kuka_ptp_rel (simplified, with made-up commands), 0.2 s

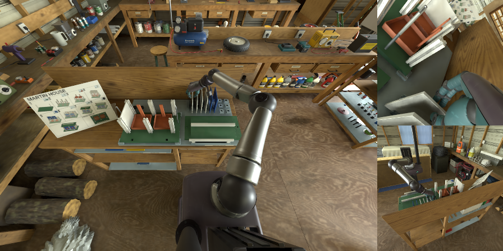R joints 25 76 64 56 -25 53 -88, 718 125 156, 26 5 -96, -2 100 5, 15, tips 15 32 125, 24 62 126, 6 62 125, -10 40 66, -21 39 60. Torso joints 795. Base. Head 0 56. Camera 15 153 808, 56 0 -83, 0 -100 0

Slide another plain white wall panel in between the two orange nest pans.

PTP_REL {A1 0.01, A2 0.13, A3 -0.09, A4 0.06, A5 0.01, A6 -0.16, A7 -0.10}
